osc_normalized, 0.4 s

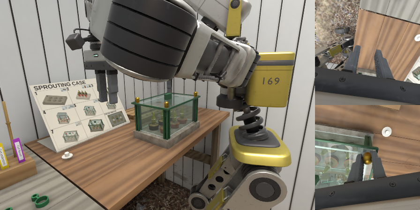R 333 -271 987, 1 0 -100, 5 -100 0, 18. L 349 301 1063, 0 1 -100, 94 -34 0, 31. Base. Camera 86 687 1156, 31 -92 -25, -95 -31 -2

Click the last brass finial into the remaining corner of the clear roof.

[-0.002, 0.001, 0.051, 0.000, 0.005, -0.001, 0.34, 0.000, 0.000, 0.000, 0.000, 0.000, 0.000, 0.44, 0.000, 0.000, 0.000]
